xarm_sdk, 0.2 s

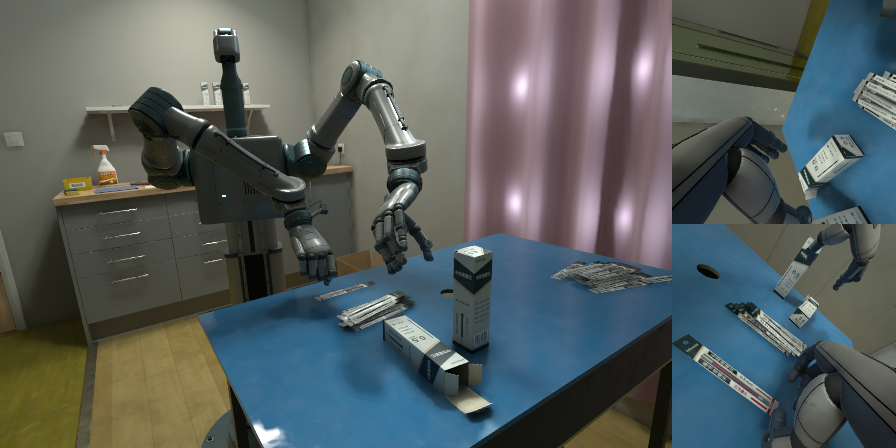R 457 174 35, 0 0 -100, 94 34 0, 17, tips 17 23 105, 17 73 105, 7 37 87, -8 31 78, -19 33 70. L 662 307 143, 55 27 -79, -45 89 -1, 70, tips 15 -5 122, 21 -90 123, 4 -90 123, -12 -91 119, -28 -91 104. Camera 1237 88 357, -96 16 -23, 18 98 -6
right.set_servo_cartesian([456.5, 174.1, 35.1, 179.9, 0.0, 109.9])
right.set_gripper_position(158)
right.move_thumb(16.7, 22.7, 104.6)
right.move_index(17.0, 73.4, 104.9)
right.move_middle(6.7, 36.7, 86.9)
right.move_ring(-8.5, 31.0, 78.0)
right.move_little(-18.6, 32.7, 70.2)
left.set_servo_cartesian([662.0, 306.5, 143.2, -179.3, 37.4, -152.9])
left.set_gripper_position(637)
left.move_thumb(15.1, -5.1, 122.2)
left.move_index(21.2, -89.8, 122.7)
left.move_middle(4.1, -90.1, 123.0)
left.move_ring(-12.4, -90.6, 119.5)
left.move_little(-27.7, -90.8, 103.6)

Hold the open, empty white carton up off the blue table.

right.set_servo_cartesian([457.0, 174.4, 34.8, 180.0, 0.0, 109.9])
right.move_thumb(16.6, 22.5, 104.6)
right.move_index(16.9, 73.6, 105.0)
right.move_middle(6.6, 36.7, 87.0)
right.move_ring(-8.5, 30.9, 77.8)
right.move_little(-18.4, 32.2, 71.1)
left.set_servo_cartesian([684.0, 290.2, 111.0, -179.7, 36.5, -161.7])
left.move_thumb(15.0, -5.5, 122.3)
left.move_index(21.2, -90.0, 122.7)
left.move_middle(4.1, -90.3, 123.0)
left.move_ring(-12.5, -91.0, 119.5)
left.move_little(-27.7, -90.8, 103.8)
